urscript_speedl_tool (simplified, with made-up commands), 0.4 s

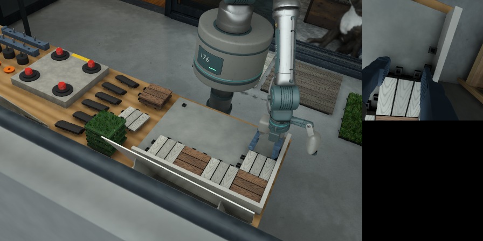R 393 879 794, 12 99 -3, 86 -12 -49, 66. Base. Camera 919, 6 68 73, 100 -8 0

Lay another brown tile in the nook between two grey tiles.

speedl(in_tool([0.038, -0.133, -0.110, 0.00, 0.00, 0.00]), a=5)
rq_move(69)
set_base([0.000, 0.000, 0.000])
